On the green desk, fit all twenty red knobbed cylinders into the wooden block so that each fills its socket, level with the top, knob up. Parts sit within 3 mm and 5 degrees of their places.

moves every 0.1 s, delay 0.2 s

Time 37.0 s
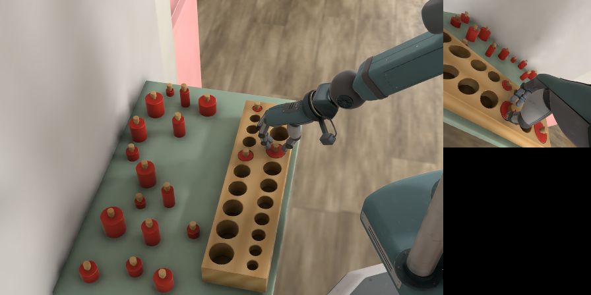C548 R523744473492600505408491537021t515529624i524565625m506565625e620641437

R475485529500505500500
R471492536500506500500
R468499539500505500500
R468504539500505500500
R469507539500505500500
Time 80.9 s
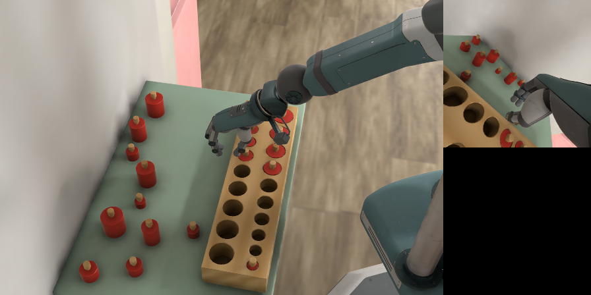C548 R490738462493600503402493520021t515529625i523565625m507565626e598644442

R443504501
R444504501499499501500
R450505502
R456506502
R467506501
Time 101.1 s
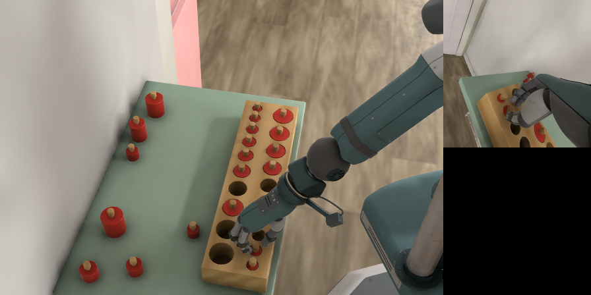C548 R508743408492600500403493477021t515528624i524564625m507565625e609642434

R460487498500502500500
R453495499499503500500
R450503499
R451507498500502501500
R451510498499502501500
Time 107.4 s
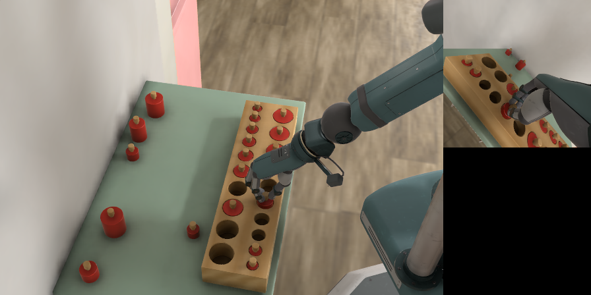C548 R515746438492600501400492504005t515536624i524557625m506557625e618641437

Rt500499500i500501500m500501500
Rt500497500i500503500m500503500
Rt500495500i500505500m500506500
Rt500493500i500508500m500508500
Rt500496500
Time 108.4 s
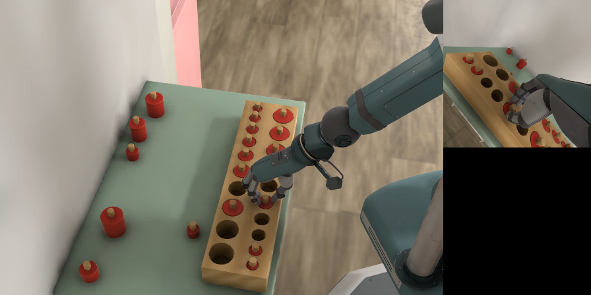C548 R515746438492600501400492503021t515529624i524565625m506565625e617641437

R470481492500498496500
R458489489500497495500
R452498487500497495500
R450506487499498496500
R451511487499498496500
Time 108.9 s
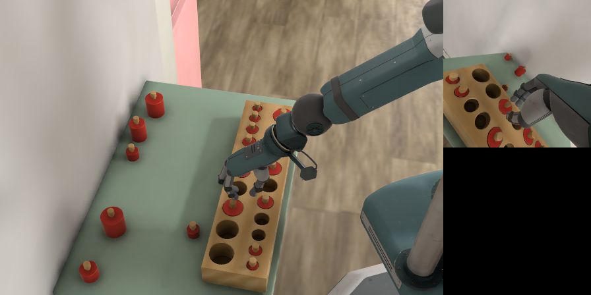C548 R498739433499600501400499499021t515529624i524565625m506565625e604642437

R458516488500498496500
R466520490500498497500
R478519494
R489516497500500500500
R497510498
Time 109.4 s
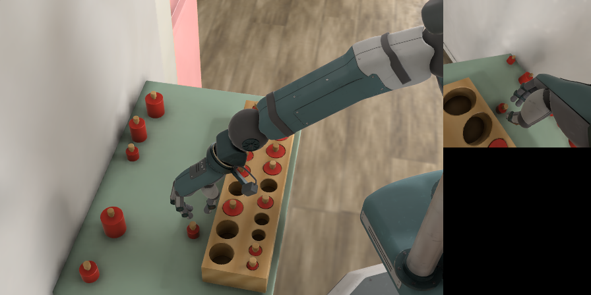C548 R479746429506600501400506496021t515529624i524565625m506565625e584649436

R499505499
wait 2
R501500500500500500500
hold
R500501500t500504500i500495500m500495500
R500508500
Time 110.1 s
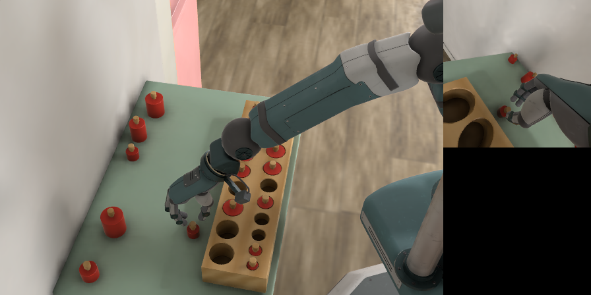C548 R477750428506600500400506496021t515529624i524565625m506565625e579651435

R501516500t500504500i500494500m500495500
R501516500t500504500i500494500m500495500
R500510500i500494500m500495500
R500505500t500503500i500494500m500495500
Rt500499500i500497500m500499500
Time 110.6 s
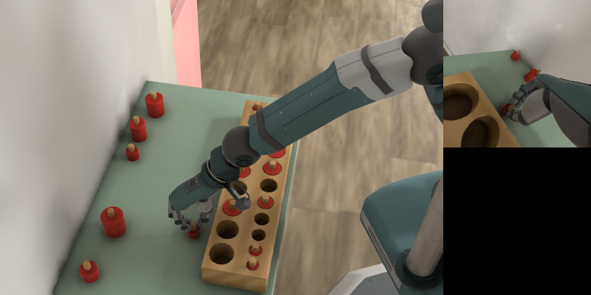C548 R477756428506600500400506496008t515534624i524557626m506558625e576653435

Rt501505499i499498499m500499499
Rt501510497i499496498m500497498
Rt501514495i498495497m500495497
R500500500t501512496
R501493500t501512496i498494498m500494498
R502483500i499493498
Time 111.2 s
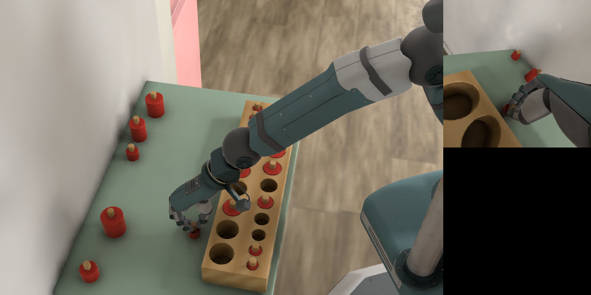C548 R477756428506600500400506496005t515536624i524556625m506557625e576653435

R505470499
R509462497
R521462493500498501500
R534466490500497502500
R545479487500497502500
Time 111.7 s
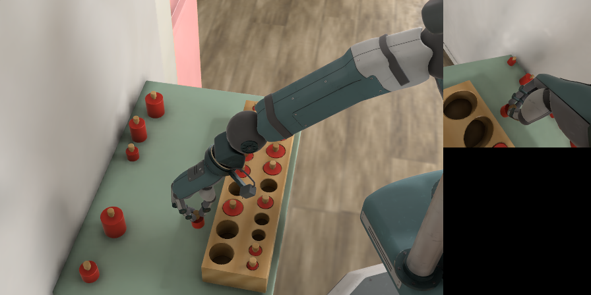C548 R480743427506600500400506496005t515536624i524555625m507557625e583649435

R549493485500496501500
R547503485500495501500
R542506487500496501500
R531507490499497501500
R519507493
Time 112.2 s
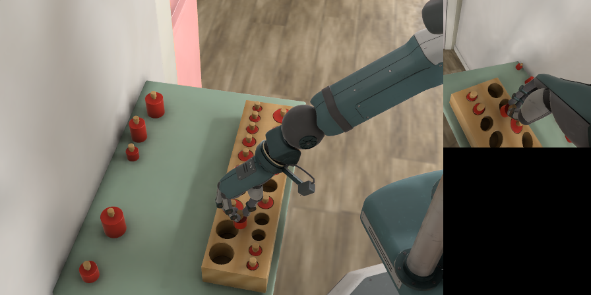C548 R503737420501600501401501488005t515536624i524555625m507557625e606642435

R510506496500499500500
R504503498
R502501499
R501501499500500499500
hold
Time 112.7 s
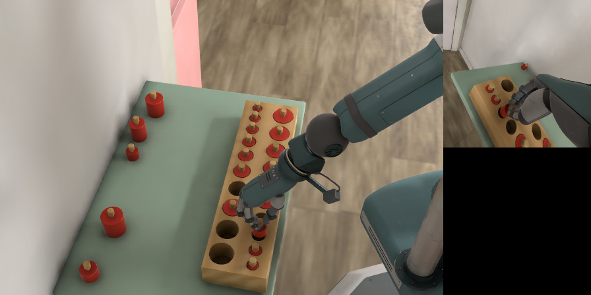C548 R511739418500600500401500486005t515536624i524555625m507557625e614641436

Rm499493497
hold
R499502500501498501500
R498505499503496501500
R499508499
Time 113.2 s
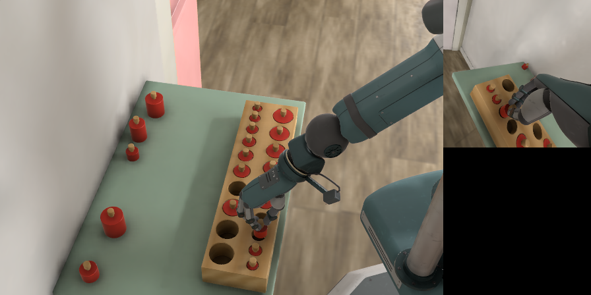C548 R511740417500600501401500485004t515536624i524555625m506556625e613641436

R500509500
R501510500
R500511500500500500500
R500509500
R500506500t501509497i499496498m500495497
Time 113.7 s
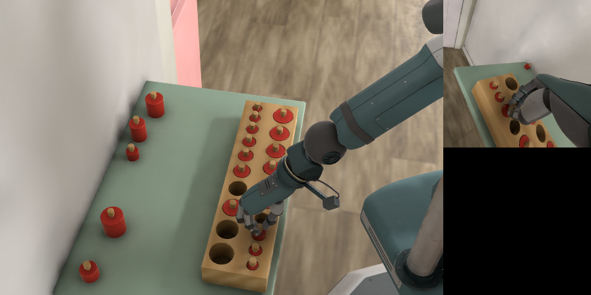C548 R511744417500600502402501482004t515536624i524555625m506556625e611641435

R500504500t500503499i500499499m500498499
Rt500499500i500501500m500501500
Rt500497500i500503500m500503500
Rt500495500i500505500m500505500
Rt500492500i500510500m500509500
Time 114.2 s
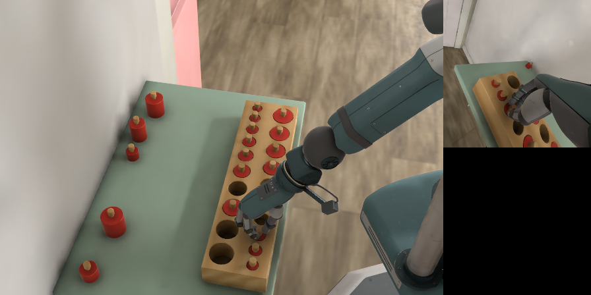C548 R511747417500600502402500482007t515535624i525556625m506557625e609642435

Rt500495500i499509500m500508500
Rt500498500i499505500m500504500
R500499500
R498492501i500499500m500499500
R493485502
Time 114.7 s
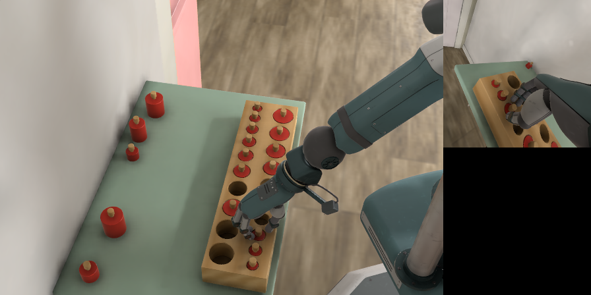C548 R511747417500600502402501482022t515528624i524566625m507566625e609642435

R481482504500502501500
R468484506499503501500
R458490507499504501500
R452496509499504502500
R449500510500504502500
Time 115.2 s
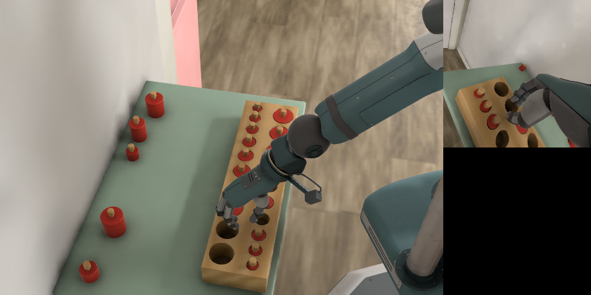C548 R498739420499600502401499486021t515529624i524565625m507565625e603643435

R449501510500503502500
R450501510500503502500
R450501511499504503500
R449501511499503503500
R450501510500503503500
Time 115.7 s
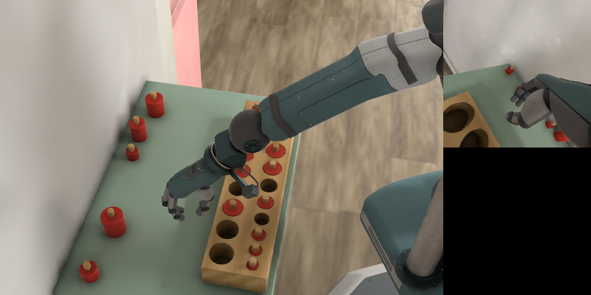C548 R471739425497600501400497493021t515529624i524565625m507565625e581650435

R450502510499503503500
R451502510
R454503509500502502500
R460504508499502502500
R470504506
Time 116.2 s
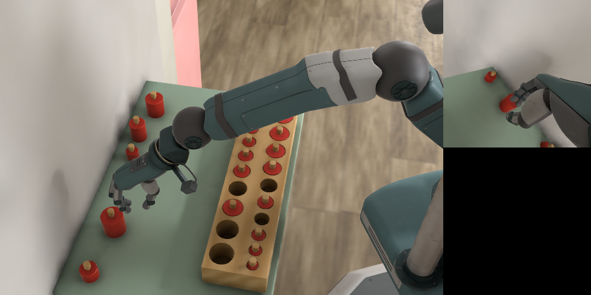C548 R445740430494600500400494498021t515529624i524565625m507565625e561664436

R481505504500501502500
R491504502
R496503501
hold
hold
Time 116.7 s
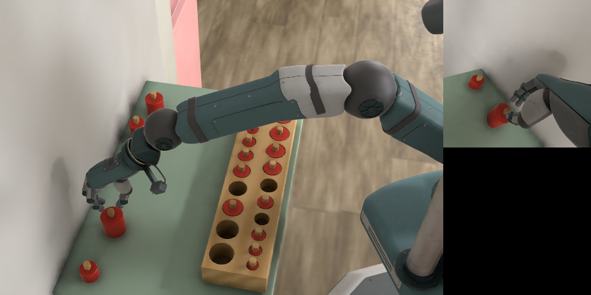C548 R435743432492600500400492500021t515529624i524565625m507565625e554672436

hold
R501508500t500503500i500496500m500495500
R501516500
R500516500i500495500m500495500
R500510500t500503501i500495500m500495500
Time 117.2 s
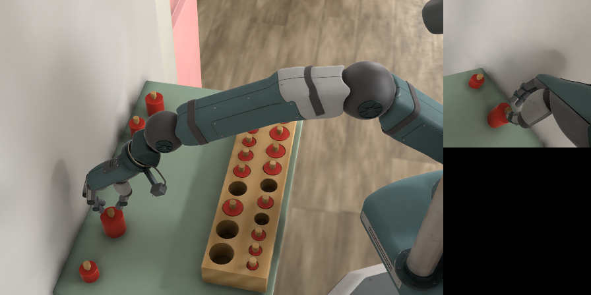C548 R435746432492600500400492499016t515531624i524562625m507562625e553672436

R500504500i500495500m500495500
Rt500503500i500495500m500495500
Rt500505500i500495500m500501500
Rt500501500i500495500m500502500
Rt500503499i499499499m500498499
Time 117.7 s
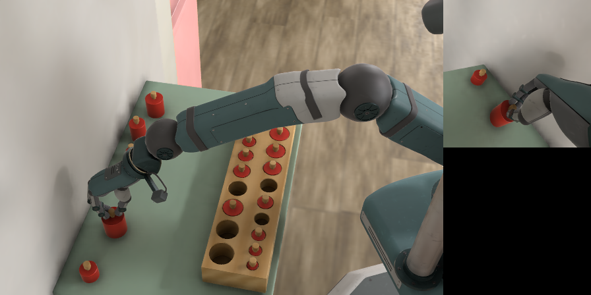C548 R435749432492600500400492499008t515533625i524556626m507557626e553673436

R501499500t501508497i499497498m500494498
R504494499
R508486497t501507498m500496499
R517481492500499500500t501508498i499496499m499496499
R527479488500498500500t501509497m499496498
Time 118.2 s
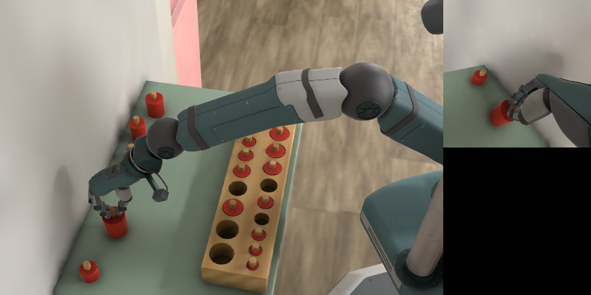C548 R436747432492600500400492499006t515535624i524555625m507556625e553672436

R536479485500497500500t501510497i499495499m499495498
R542481483500497500500t501512496i499494498m500494497
R544484481500496500500t501512496
R545486481500496500500
R545487481500496499500m499494497
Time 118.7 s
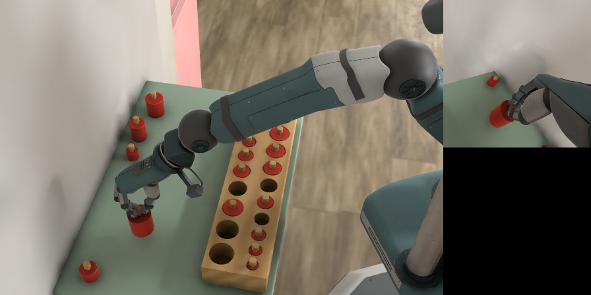C548 R456736423491600500401491494005t515535624i524555625m507556625e571656434

R546488480500496499500
R546490479500495499500
R546491479500495500500
R542494481500495500500
R537497483500495499500
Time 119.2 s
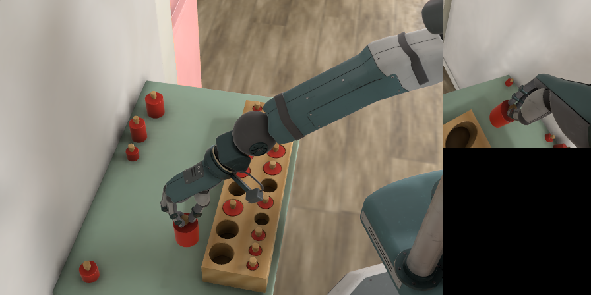C548 R480731413490600499401490486005t515535624i524555625m506555625e593645433

R527501487
R517505491500498499500
R508505495
R503504497
R501501499
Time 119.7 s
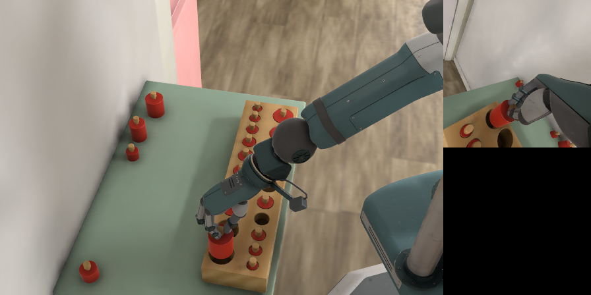C548 R492731408491600498402491480005t515535624i524555625m506555625e602643433

hold
R500500500500500500500
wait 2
R499502500500499501500
R499506500501499502500
R499510500
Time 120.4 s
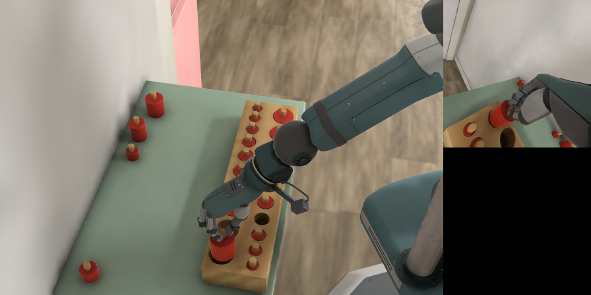C548 R492732407491600498402491480005t515535624i524555625m506555625e602643433

R500512500
R500516500
R500519500
R500520500i498494497
R501517500
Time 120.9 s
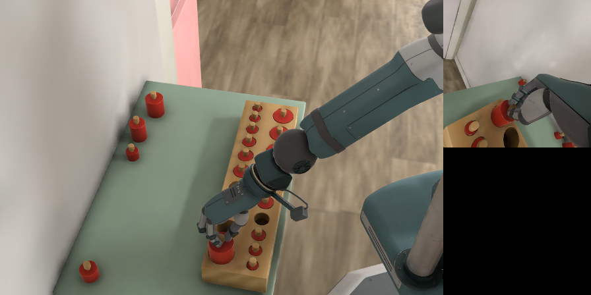C548 R492739407490599499403490479005t515535624i524555625m506555625e598644432

R501513500
R500509500t501509497i499495498m500496498
R500505500t500503499i500498499m500498499
R500503500t500499500i500501500m500501500
Rt500497500i500503500m500503500
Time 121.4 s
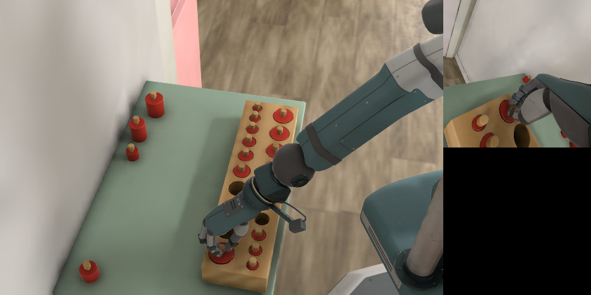C548 R492746407490599499403490479005t515535624i524555625m506555625e594645432

Rt500495500i500505500m500505500
Rt500493500i500509500m500509500
Rt500496500i500509500
Rt500499500i500505500m500505500
R500498500m500501500
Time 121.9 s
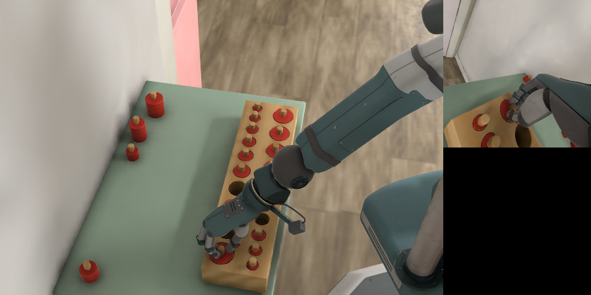C548 R492747407490599499403490479018t515529624i524562625m506562625e594645431

R499491500
R495483500
R483482499
R469485498500501500500
R456495497
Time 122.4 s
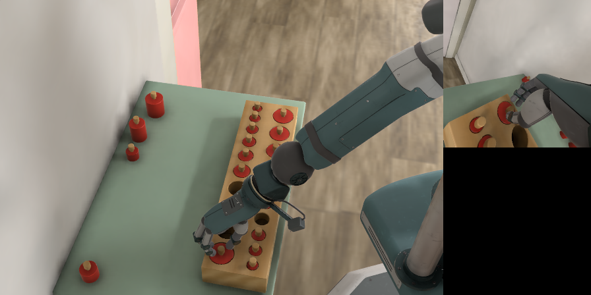C548 R491744407490599499403490479021t515529624i524565625m506565625e595645432

R450502497500502500500
R448505498500502500500
R447505498500502500500
R447506498500502500500
R447506498
